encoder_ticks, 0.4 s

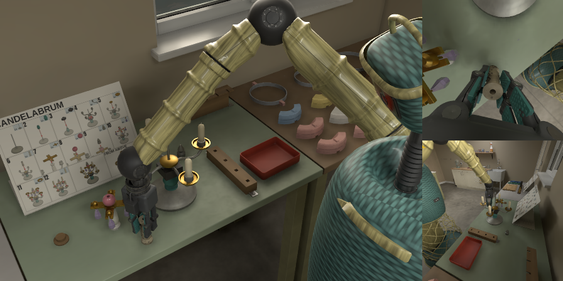R joints 129 -9 47 98 -43 -47 144, 621 228 64, 0 -1 -100, -95 -30 1, 25. Torso joints 520. Camera -168 734 1062, 57 -56 -61, -71 -71 -1
3513,1941,2580,3161,1556,1512,3691,25,520

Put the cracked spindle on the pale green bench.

3513,1939,2580,3162,1556,1513,3692,56,520
